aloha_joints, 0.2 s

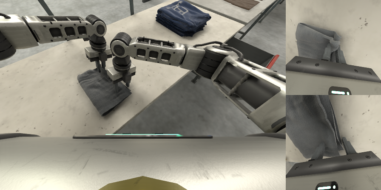R joints 68 2 -83 85 77 -86 40, 362 103 829, -14 17 -97, 64 -74 -22, 56. L joints 86 32 -104 75 89 -91 85, 484 233 825, -19 23 -95, 63 -72 -30, 15. Torso joints 376. Base. Head 0 62. Camera 104 0 1229, 47 0 -88, 0 -100 0
[1.496, 0.557, -1.812, 1.318, 1.550, -1.586, 1.487, 0.14, 1.186, 0.039, -1.444, 1.487, 1.348, -1.492, 0.698, 0.51, 0.376, 0.000, 0.000, 0.000, -0.001, 1.082]

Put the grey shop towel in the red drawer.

[1.493, 0.555, -1.814, 1.313, 1.549, -1.584, 1.486, 0.07, 1.193, 0.045, -1.446, 1.488, 1.347, -1.502, 0.695, 0.55, 0.375, 0.000, 0.000, 0.000, -0.001, 1.082]
